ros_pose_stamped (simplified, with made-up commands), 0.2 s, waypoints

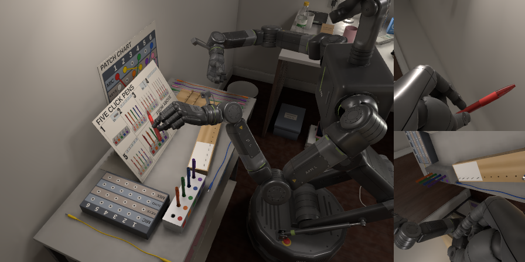R 488 -61 1047, -37 87 32, 22 41 -88, 4, tips 15 33 124, 16 61 125, 6 43 75, -10 40 66, -21 39 60. L 636 318 1107, 78 44 -44, -36 -26 -90, 0, tips 15 -37 125, 16 -56 126, 6 -44 67, -10 -42 59, -22 -41 53. Base. Camera 441 916 1695, 10 -71 -70, -99 -14 0
right_pose: {position: {x: 0.4885, y: -0.0614, z: 1.0472}, orientation: {x: -0.541, y: -0.219, z: 0.010, w: 0.812}}
right_gripper: {position: 0.0040}
right_thumb: {thumb_x: 0.0148, thumb_y: 0.0328, thumb_z: 0.1243}
right_index: {index_x: 0.0159, index_y: 0.0605, index_z: 0.1252}
right_middle: {middle_x: 0.0064, middle_y: 0.0432, middle_z: 0.0746}
right_ring: {ring_x: -0.0101, ring_y: 0.0399, ring_z: 0.0659}
right_little: {little_x: -0.0210, little_y: 0.0387, little_z: 0.0597}
left_pose: {position: {x: 0.6363, y: 0.3181, z: 1.1072}, orientation: {x: -0.744, y: 0.408, z: -0.278, w: 0.450}}
left_gripper: {position: 0.0000}
left_thumb: {thumb_x: 0.0148, thumb_y: -0.0373, thumb_z: 0.1248}
left_index: {index_x: 0.0160, index_y: -0.0561, index_z: 0.1259}
left_middle: {middle_x: 0.0064, middle_y: -0.0438, middle_z: 0.0667}
left_ring: {ring_x: -0.0104, ring_y: -0.0419, ring_z: 0.0588}
left_little: {little_x: -0.0218, little_y: -0.0410, little_z: 0.0533}
base: {forward: 0.0000, left: 0.0000, turn_left: 0.000}

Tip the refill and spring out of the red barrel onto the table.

right_pose: {position: {x: 0.4884, y: -0.0608, z: 1.0470}, orientation: {x: -0.541, y: -0.219, z: 0.011, w: 0.812}}
right_gripper: {position: 0.0043}
right_thumb: {thumb_x: 0.0150, thumb_y: 0.0330, thumb_z: 0.1244}
right_index: {index_x: 0.0159, index_y: 0.0606, index_z: 0.1252}
right_middle: {middle_x: 0.0064, middle_y: 0.0431, middle_z: 0.0746}
right_ring: {ring_x: -0.0102, ring_y: 0.0399, ring_z: 0.0657}
right_little: {little_x: -0.0212, little_y: 0.0395, little_z: 0.0589}
left_pose: {position: {x: 0.6249, y: 0.3055, z: 1.0134}, orientation: {x: -0.823, y: 0.462, z: -0.182, w: 0.275}}
left_thumb: {thumb_x: 0.0156, thumb_y: -0.0443, thumb_z: 0.1229}
left_index: {index_x: 0.0171, index_y: -0.0492, index_z: 0.1238}
left_middle: {middle_x: 0.0064, middle_y: -0.0437, middle_z: 0.0670}
left_ring: {ring_x: -0.0101, ring_y: -0.0416, ring_z: 0.0590}
left_little: {little_x: -0.0214, little_y: -0.0410, little_z: 0.0532}
